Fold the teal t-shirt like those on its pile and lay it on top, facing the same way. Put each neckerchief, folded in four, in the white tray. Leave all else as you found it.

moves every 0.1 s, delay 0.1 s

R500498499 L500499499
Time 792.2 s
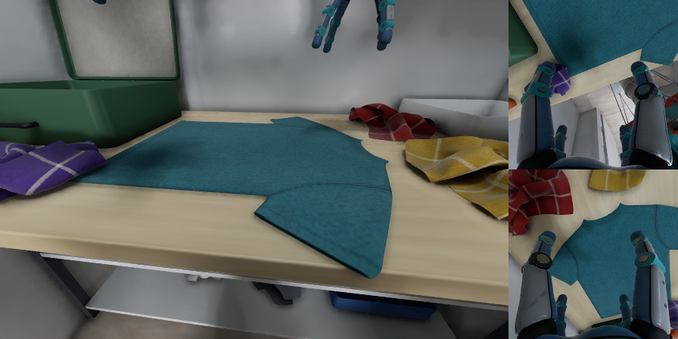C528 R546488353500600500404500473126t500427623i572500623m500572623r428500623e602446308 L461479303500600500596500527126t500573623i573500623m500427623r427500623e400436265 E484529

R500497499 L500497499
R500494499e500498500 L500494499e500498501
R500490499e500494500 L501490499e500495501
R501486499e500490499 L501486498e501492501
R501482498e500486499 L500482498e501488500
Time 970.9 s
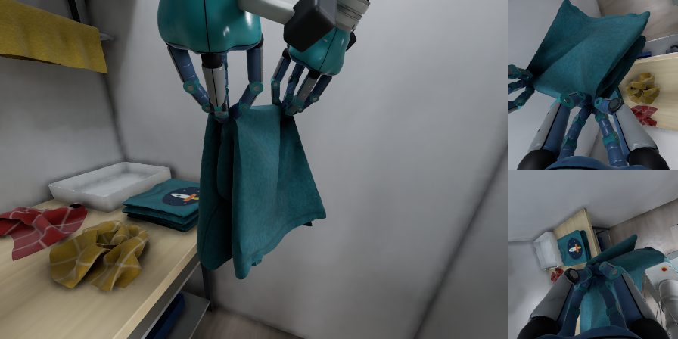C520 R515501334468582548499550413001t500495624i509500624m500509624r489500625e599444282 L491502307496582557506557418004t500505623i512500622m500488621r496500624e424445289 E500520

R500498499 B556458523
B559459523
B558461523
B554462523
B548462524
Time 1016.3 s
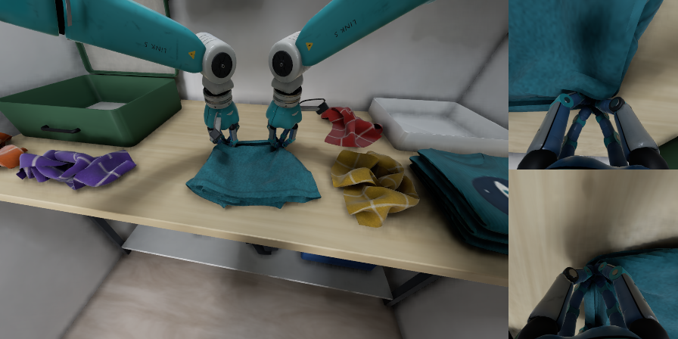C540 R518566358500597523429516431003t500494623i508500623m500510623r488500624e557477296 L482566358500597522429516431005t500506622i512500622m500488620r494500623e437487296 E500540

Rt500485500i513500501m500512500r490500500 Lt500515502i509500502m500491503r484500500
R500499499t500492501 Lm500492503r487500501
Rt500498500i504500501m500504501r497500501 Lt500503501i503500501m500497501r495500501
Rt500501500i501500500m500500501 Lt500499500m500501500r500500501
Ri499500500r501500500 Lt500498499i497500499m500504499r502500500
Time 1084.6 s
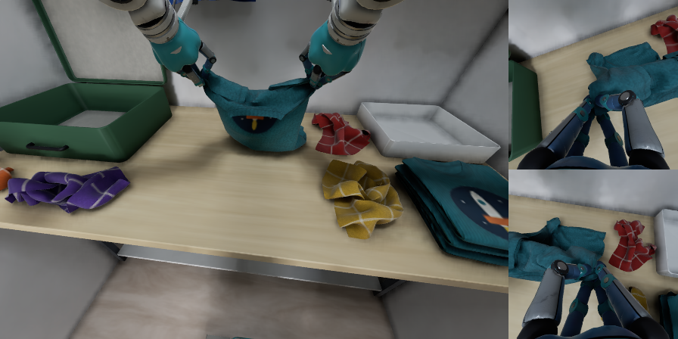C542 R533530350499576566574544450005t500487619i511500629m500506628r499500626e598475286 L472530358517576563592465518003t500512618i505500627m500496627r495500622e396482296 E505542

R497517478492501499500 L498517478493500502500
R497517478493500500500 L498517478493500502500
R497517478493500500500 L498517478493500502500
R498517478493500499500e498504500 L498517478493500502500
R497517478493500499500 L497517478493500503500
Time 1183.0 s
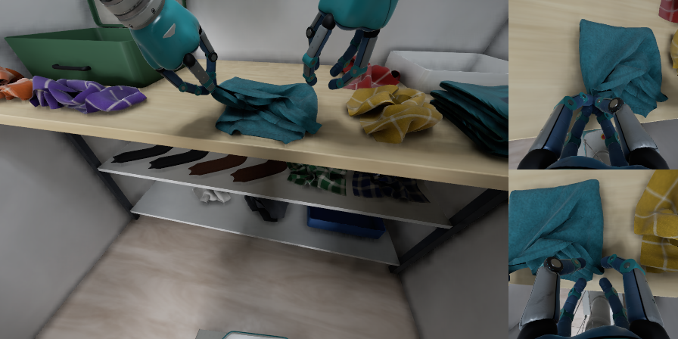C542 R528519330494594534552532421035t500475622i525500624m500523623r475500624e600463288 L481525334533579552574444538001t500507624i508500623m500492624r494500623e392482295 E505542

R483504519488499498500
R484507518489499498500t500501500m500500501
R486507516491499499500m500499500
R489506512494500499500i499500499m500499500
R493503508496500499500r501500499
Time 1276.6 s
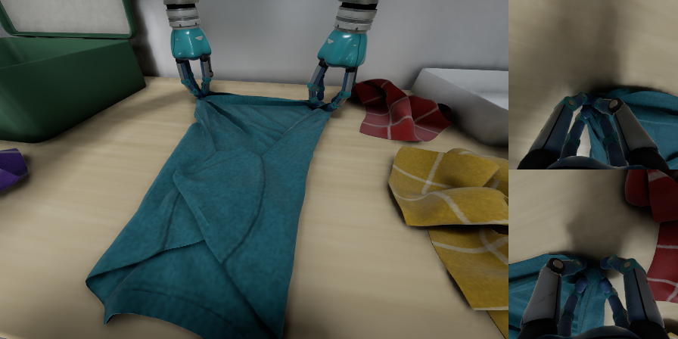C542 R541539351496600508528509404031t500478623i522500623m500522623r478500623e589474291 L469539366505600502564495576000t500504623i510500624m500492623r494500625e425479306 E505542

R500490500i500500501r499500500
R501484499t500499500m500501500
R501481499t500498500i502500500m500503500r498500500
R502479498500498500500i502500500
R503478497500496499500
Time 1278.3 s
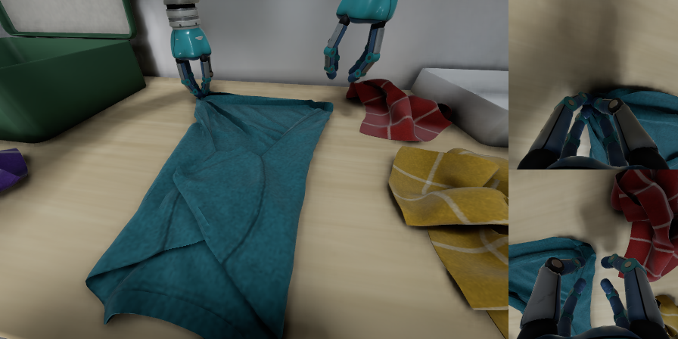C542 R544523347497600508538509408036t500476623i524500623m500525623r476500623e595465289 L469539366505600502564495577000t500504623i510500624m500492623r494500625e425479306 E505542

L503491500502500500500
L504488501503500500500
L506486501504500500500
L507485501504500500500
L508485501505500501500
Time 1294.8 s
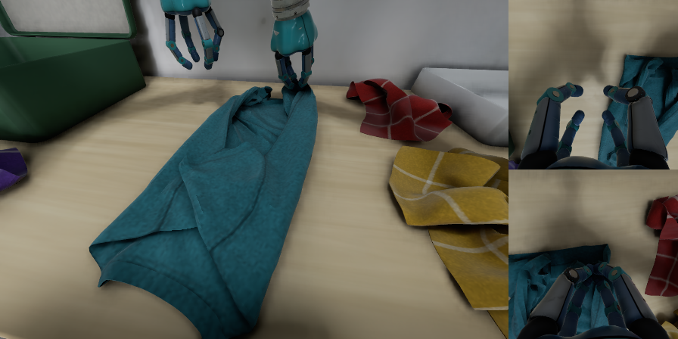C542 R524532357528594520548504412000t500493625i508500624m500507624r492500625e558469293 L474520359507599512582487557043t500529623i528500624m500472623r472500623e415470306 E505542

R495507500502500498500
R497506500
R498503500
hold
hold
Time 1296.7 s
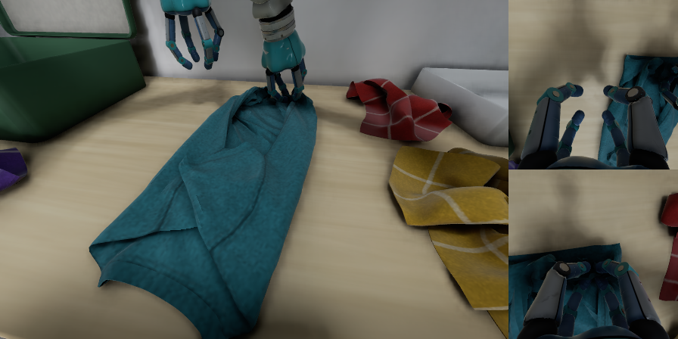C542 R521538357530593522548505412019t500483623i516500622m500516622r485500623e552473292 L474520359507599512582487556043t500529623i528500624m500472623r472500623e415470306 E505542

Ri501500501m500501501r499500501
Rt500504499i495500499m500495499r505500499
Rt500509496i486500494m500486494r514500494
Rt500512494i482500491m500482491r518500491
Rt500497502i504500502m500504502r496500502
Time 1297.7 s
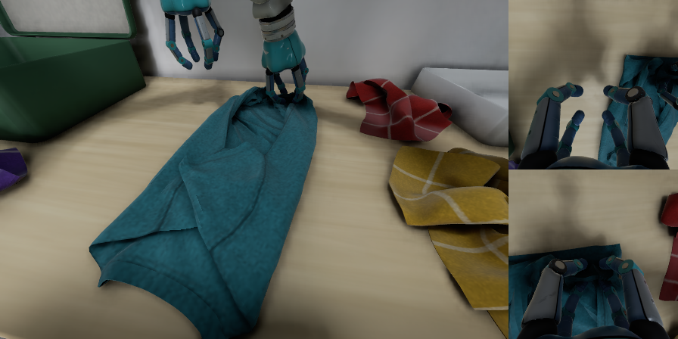C542 R521538357530593522548505412028t500479623i521500624m500521624r479500624e552473292 L474520359507599512582487556043t500529623i528500624m500472623r472500623e415470306 E505542

R500481498498498502500 L501499488498501500500
R500476497497498503500 L502500483
R500476493496497505500t500494500i506500500m500506500r494500500 L503501480498502500500
R501481488496495507500 L503501478497502500500
R503486480496494508500 L505502477497502501500
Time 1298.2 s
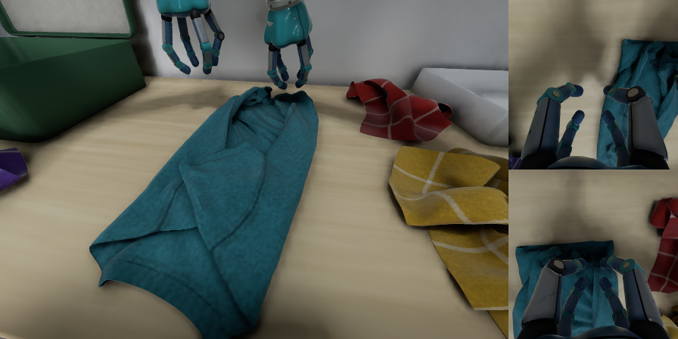C542 R521528355523596518552504415033t500477623i523500623m500523623r477500624e557467293 L475520351507599509583489555043t500529623i528500624m500472623r472500623e412471305 E505542

R504489471495494509500i502500500 L505503477498502501500
R504491464495494510500 L504504477498503500500
R503493462496494509500 L504505477498503500500
R500496463495494508500t500498500i502500500m500502500r498500500 L506506478498502500500
R498500466495495506500 L506507479498502501500
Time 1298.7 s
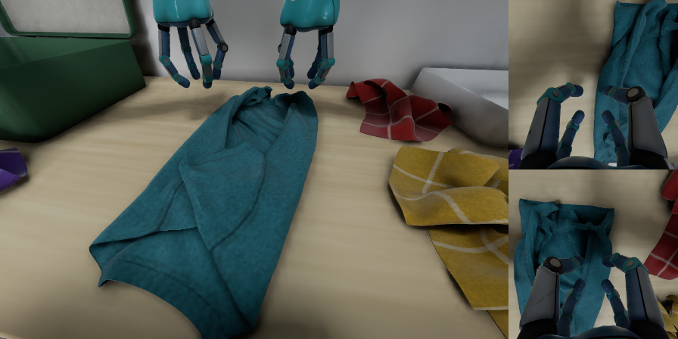C542 R522524338505599512561507421040t500474623i527500623m500527623r473500624e579463293 L478523338506600505585492551043t500529623i528500624m500472623r472500623e409472304 E505542

R496504469495496504500t500498500 L505509479498502501500
R495509470495497503500 L506511479498502500500
R495512472496497503500 L506511480498502500500
R495514475496497503500 L506511482498502500500
R496513479497498502500 L505510486
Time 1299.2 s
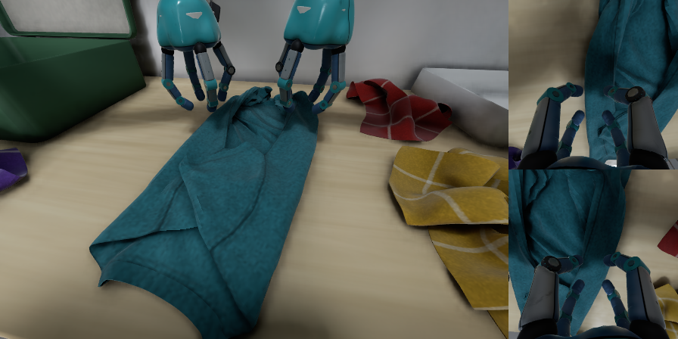C542 R520528322497600504566505425044t500471623i528500623m500529624r472500624e588467292 L481529327506600501587495548043t500529623i528500624m500472623r472500623e409476304 E505542

R497511484498498501500 L503507490499501501500
R498506490499499501500 L502504493
R499502496
hold
hold
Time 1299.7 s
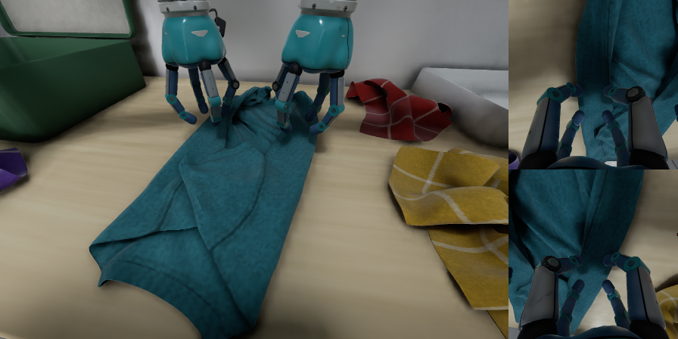C542 R518533316495600501567505426044t500471623i528500623m500529624r472500624e589471291 L482533323505600499588496547043t500529623i528500624m500472623r472500623e410479303 E505542

L500498499
R499499499500500501500t500503499i497500499m500496498r505500498 L501499498500500499500t500497499i495500499m500504499r504500499
R496500499500500503500t500508498i489500497m500488496r512500496 L503500498499500497500t500492497i488500495m500512496r511500496
R494502499501501505500t500503499i496500499m500495499r505500499 L505502498499499495500t500497499i495500498m500505499r504500499
R493503499501502507500t500507498i489500497m500490497r511500497 L507503497499498492500t500493498i489500496m500510496r511500496
R494505499501502509500t500498501i504500502m500504502r495500502 L507505496499498491500t500502502i505500502m500495502r496500502
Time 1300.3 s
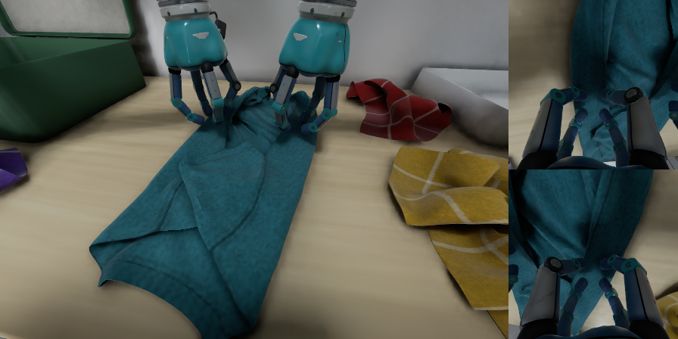C542 R516534316489599502566509425032t500476622i522500621m500521621r479500621e590472291 L484534323511599498587492548031t500524621i521500621m500479621r478500621e409480303 E505542

R495507499501502509500m500505502 L505507497498498491500t500503502
R497508499501501507500i506500502 L503508499499499493500
R499508499 L501508499
R500507499 L500507499500500499500i502500501
R500506499 L500506499
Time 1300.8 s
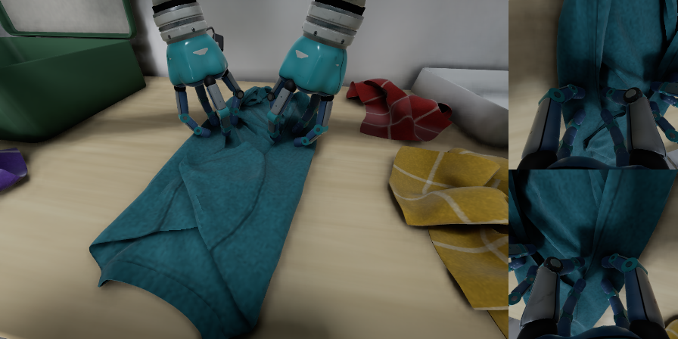C542 R514538316478597504563517424037t500475623i525500623m500525623r475500623e594477289 L486538322522597496585483550037t500526623i525500623m500475623r475500623e406485301 E505542

R500503499 L499503499
hold
L500500499
hold
Ri501500500m500501500
Rt500502500i498500500m500499500r503500500 Lt500497500i498500500m500501501r502500500
Rt500504500i495500500m500496500r505500500 Lt500495500i496500500m500504501r504500500
Rt500504500r505500500 Lt500495500i496500500
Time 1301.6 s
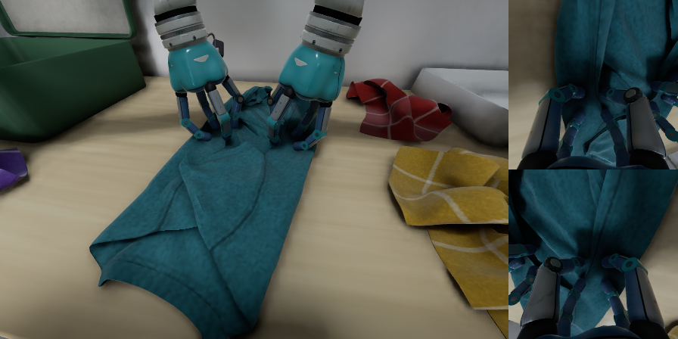C542 R515540316478598504563517424036t500475623i525500623m500525623r475500623e594478289 L486540322522597496585483550036t500525623i525500623m500475623r475500623e406486300 E505542

R500500500t500504500i495500500m500496500r505500500 L500500500t500495500i496500500m500505500r505500500
Rt500504500i495500500m500496500r505500500 Lt500495500i495500500m500505500r505500500
Rt500504500i495500500m500496500r505500500 L500500499t500495500m500505500r505500500
R499499499t500504500i495500500m500496500r506500500 L500500499t500495500i495500500m500505500r505500500
Rt500504500i495500500m500496500r506500500 Lt500495500i495500500m500505500r505500500
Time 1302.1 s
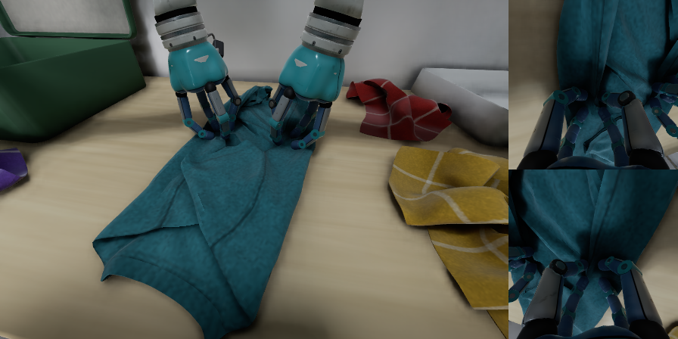C542 R515540316478598504563517424025t500482623i518500623m500520623r482500623e594479289 L486540322522597496585483550022t500517623i519500623m500481623r481500623e406486300 E505542

Rt500504500i495500500m500496500r506500500 Lt500495500i495500500m500505500r505500500
Rt500504500i494500499m500496500r506500499 Lt500494500i495500500m500505500r505500500
Rt500504500i494500499m500495500r506500499 Lt500494500i495500500m500506500r506500500
Rt500504500i494500500m500495500r506500500 Lt500494500i494500500m500506500r506500500
Rt500505500m500495500r505500500 Lt500494499i494500499m500506499r507500499
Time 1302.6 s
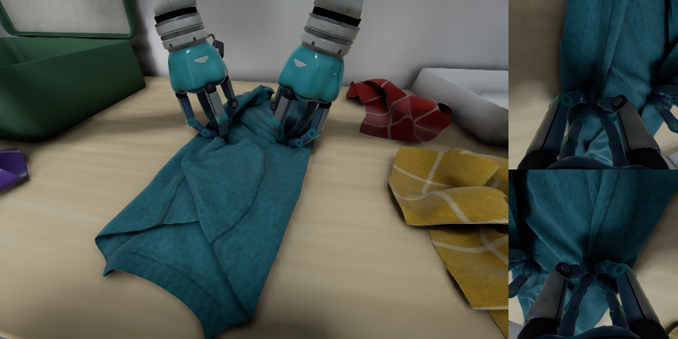C542 R514540316478598504563517424013t500488623i512500623m500514623r490500623e594479289 L486540322522597496585483550008t500509624i514500624m500488624r487500624e406486300 E505542

Rt500505500i495500500m500495500r506500500 Lt500493499i493500499m500507499r507500499
Rt500506499i493500499m500494499r509500501 Lt500492499i495500499m500507499r508500499
Rt500507499i492500500m500493499r510500500 Lt500497498i498500499m500508500r510500500
Rt500507499i491500501m500492499 Lm500510500r509500500
Rt500507499i495500498m500491499 Lt500485492i483500491m500517491r519500489
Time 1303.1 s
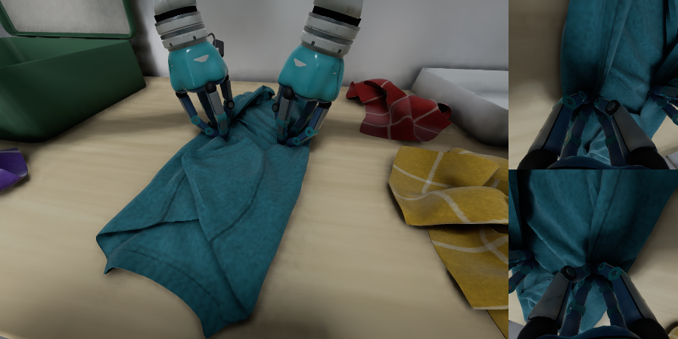C542 R514540316478597504563517424006t500492624i509500626m500511625r494500628e594479289 L486539322522597496585482550002t500507626i512500625m500491626r490500627e406486300 E505542

Rt500508499i497500496m500489500 Lt500475485i469500479m500530475r532500473
Rt500512493i479500490m500481489r520500490 Lt500467475i460500464m500537458r540500457
Rt500523483i461500476m500467473r537500474 Lt500467473i460500463r537500460
Rt500531473i449500458m500458455r549500455 Lm500536462
Rt500531474i450500455m500459457 Li461500464m500535464r537500462
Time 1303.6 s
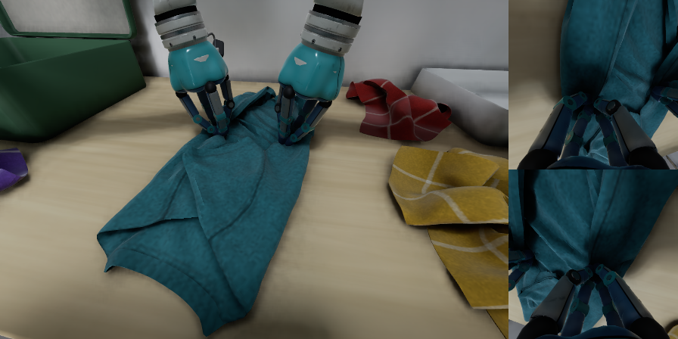C542 R514540316478597504563517424000t500495625i507500628m500507626r495500627e594478289 L486539322522597496585482550000t500505625i510500624m500497623r496500624e406486300 E505542

Rt500530475m500460459r548500455
Rm500462461
R500500499 L499501499
hold
R500501499
L500502500
hold
L499502499
R500502500
hold
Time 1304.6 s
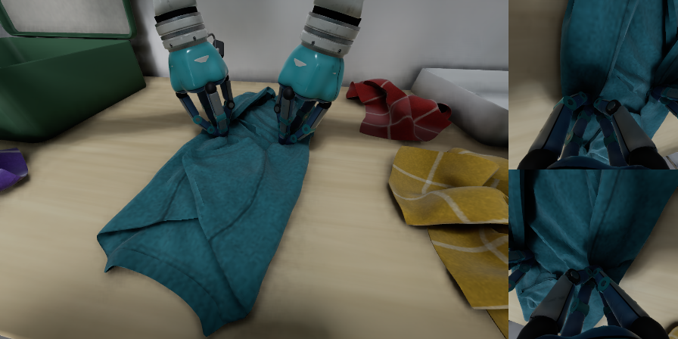C542 R514540316478597504563517424000t500496624i505500627m500505624r496500627e594479289 L486540322523597497585482550000t500505625i510500624m500497623r494500624e406486300 E505542

R500502499
L499503500
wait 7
R500499499500500501500 L500500499
R500496499500499502500 L500496499499501499500
R500493500501499503500 L500493499500501497500
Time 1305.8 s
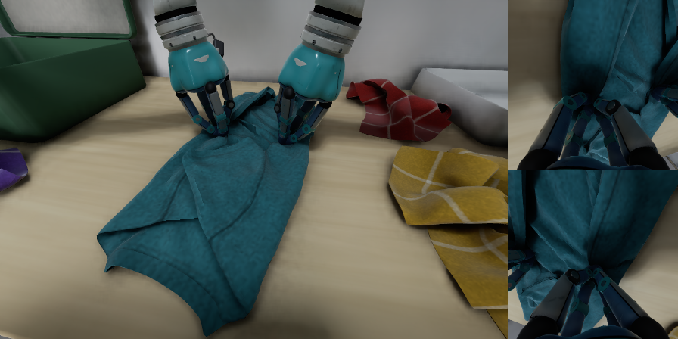C542 R514540316477597504563518425000t500496624i505500627m500505624r496500627e594479289 L486539322523597496585482550000t500505625i510500624m500497623r494500624e406486300 E505542

R499490500501499503500 L501491499500501496500
R497491499501498504500 L503491498500502496500
R496494500502497504500 L504494499500503496500
R495498500502497504500 L505498499500503496500
R493500500501498504500 L506501498500502496500
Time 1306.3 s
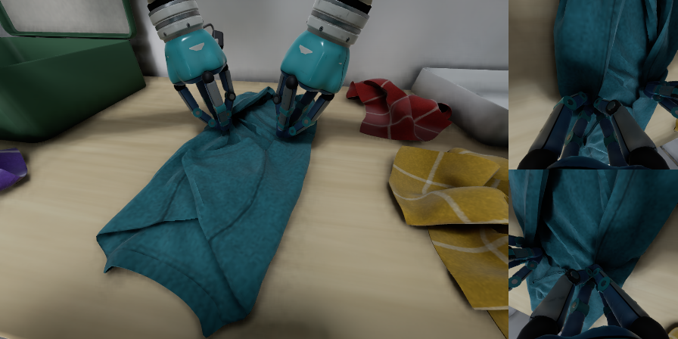C542 R513536316471595505565524428000t500496624i505500627m500505624r496500627e596478288 L488536322529595495585476547000t500505625i510500624m500497623r494500624e404486300 E505542

R493502500501498503500 L507502498500502496500
R495502500501499502500 L505502498
R497501500
L501499499
R500499499
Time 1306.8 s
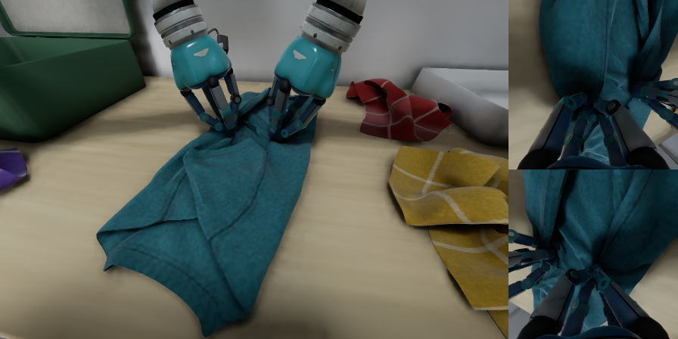C542 R510538317466594506565528429000t500496624i505500627m500505624r496500627e596480288 L490538321533594494585473545000t500505625i510500624m500497623r494500624e404488299 E505542

hold
L500499499
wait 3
Rt500529476i454500458r546500458 Lt500469475r538500462
Rt500523481i460500466m500468470r540500466 Lt500474480i467500472m500528473r532500471
Rt500506493i481500485m500488488r519500485 Lt500493493i485500489m500509490r512500488
Rt500488500i507500497m500508498r493500497 Lt500509498i504500498m500490499r492500498
Rt500487500i513500497m500512500r486500497 Lt500514499i508500499m500486500r488500499
Ri512500497r488500497 Lt500513499i508500500m500485502r490500501
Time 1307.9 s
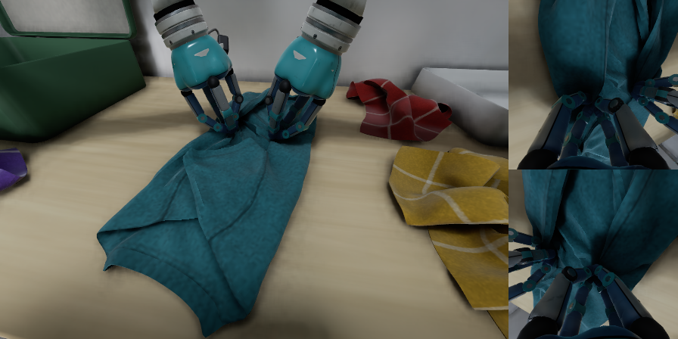C542 R510538317467594506565527429001t500493622i506500626m500507622r494500626e596480288 L490538321533594494585473545000t500507623i511500623m500494621r492500622e404488299 E505542

Rm500507501 Lt500507500i506500501m500491502
Lt500501500i502500501m500497501
hold
hold
Lt500499500
hold
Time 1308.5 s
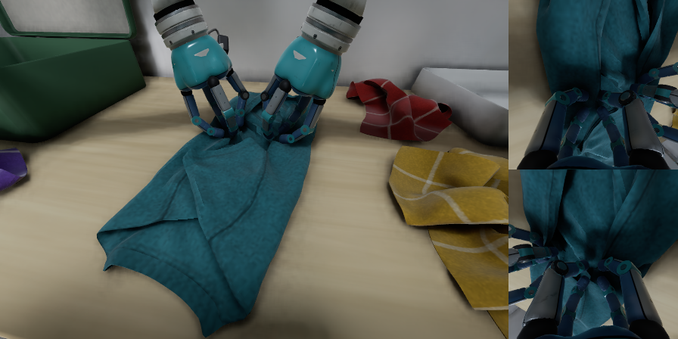C542 R510538317467594506565527429022t500482623i518500623m500517623r483500623e596480288 L490538321533594494585473545022t500518623i518500623m500482623r483500623e404488299 E505542

hold
R501492499t500498500i502500500m500502500r498500500 L499492500t500502500i502500500m500498500r498500500
R502485499500499499500t500496500i504500500m500504500r496500500 L498485500500500501500
R504479500500500498500t500490500i511500500m500511500r489500500 L497480500501500502500r498500500
R505477501500501497500t500491500 L497477502501500503500t500504500i504500500m500496500r495500500
R509477504500503494500i507500500 L497477507502499505500t500509500i509500500m500491500r490500500
R514478510501505492500 L496479514504497507500
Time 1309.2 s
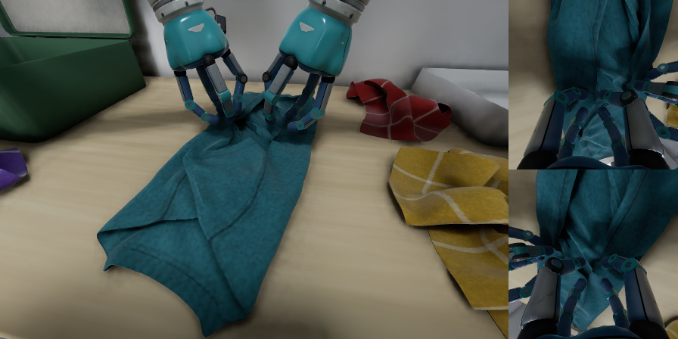C542 R512530317469595506565526429038t500474623i526500623m500525623r475500623e596475288 L489530322531595495586475545027t500520623i520500623m500480623r480500623e404483301 E505542

R518481517502506492500 L497481521505497508500
R520484523502506492500 L498483528505497508500
R521487526501507491500 L500486533505497508500
R521489528501507491500t500498500i502500500m500502500r498500500 L501489535505497507500t500502500i503500500m500497500r498500500
R520493528501507493500 L503493532504497506500
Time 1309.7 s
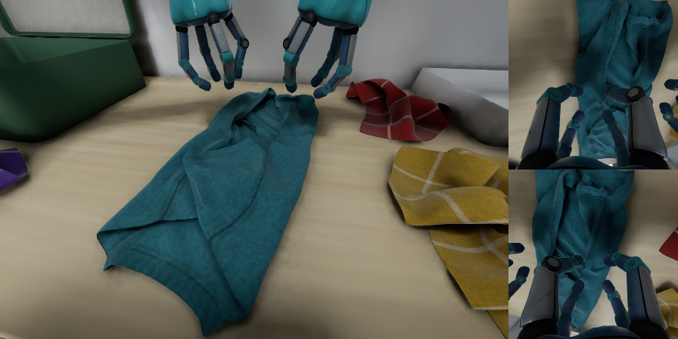C542 R522521328485598510560517422044t500471623i529500623m500529623r471500623e595466290 L488521336517598504586483548043t500529623i528500623m500472623r471500623e412474305 E505542

R518496527502507495500 L505496530504498505500t500502500
R515498524502507496500 L507498527504499504500
R513498522501507498500 L508498523503500503500
R510499518501506499500 L507498518502500502500
R506499513501504499500 L506498512
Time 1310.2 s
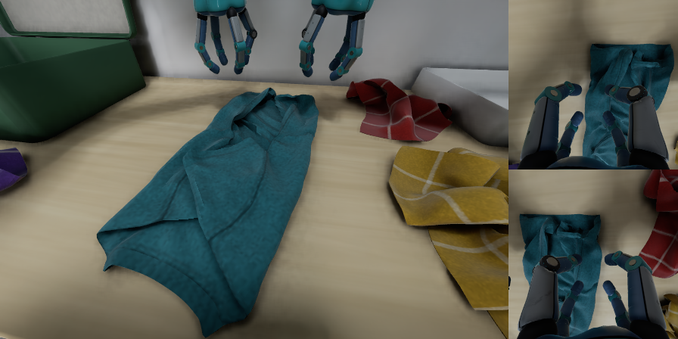C542 R532520342496599513551514415047t500470623i531500623m500530623r470500623e592463291 L491520352508599511586488549048t500531623i531500623m500469623r470500623e425470307 E505542

R503498506500502499500 L503498506
hold
hold
hold
R499502502500499501500t500496500i504500500m500504500r496500500 L502502502499500500500t500504500i504500500m500496500r495500500
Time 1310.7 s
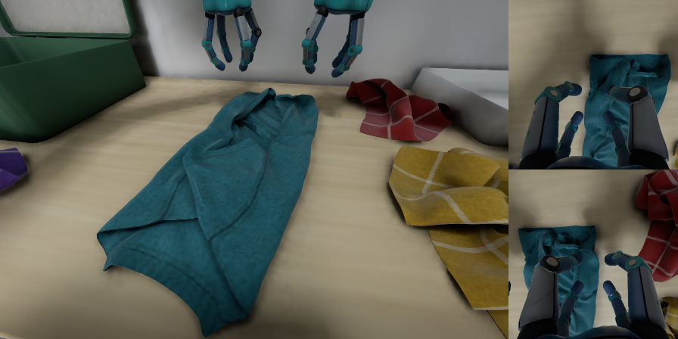C542 R534520346497599513548513413048t500470623i531500623m500531623r470500623e590463291 L492519356507599512586488549048t500531623i531500623m500469623r470500623e429469307 E505542

R498506506499498502500t500492500i508500500m500508500r492500500 L504506505498500499500t500508500i508500500m500492500r492500500
R497509510498497503500 L507509508496501498500
R496511512497497504500 L508511510495501497500
R496512512496496504500t500498500 L509512511495501496500
R497512512497496504500 L509511510495501497500
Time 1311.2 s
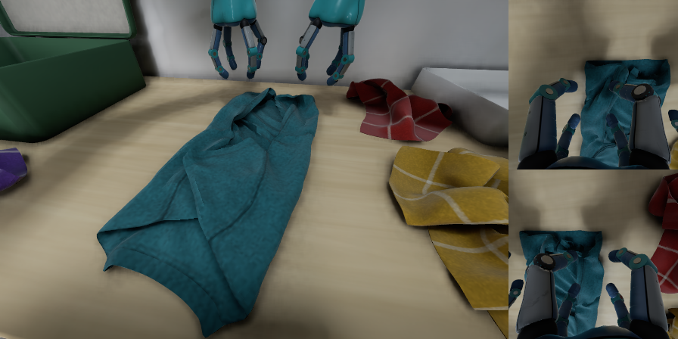C542 R532525351492599509551512415063t500462623i538500623m500538623r462500623e587467292 L496525360510599505586489549063t500539623i538500624m500462623r462500623e436471307 E505542

R497510510498497504500 L508509508496501498500
R498506507498498502500 L506506505497501498500
R499502503499499501500 L502502502
R499499501
hold
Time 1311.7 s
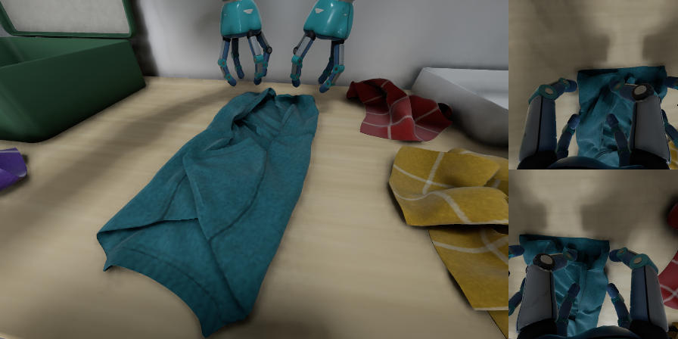C542 R531529355487599505554511417064t500461623i538500623m500538623r462500623e580471293 L499529363514599498587489549064t500539623i539500623m500461623r462500623e449473305 E505542

L500499499
hold
R500500499 L500501500
R500503500 L501503500
R500506501 L501505501
R499507502 L501508501
